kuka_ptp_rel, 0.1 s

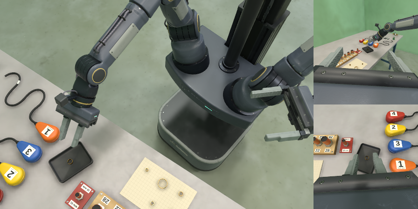R joints -37 35 -38 79 19 27 157, 675 -127 121, 72 18 -66, 25 -97 0, 34. L joints 4 -36 -18 119 56 61 85, 322 247 298, 75 -65 -7, -66 -75 -11, 110. Torso joints 357. Camera 704 252 912, -33 -30 -89, -69 73 1

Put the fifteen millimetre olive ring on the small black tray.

END
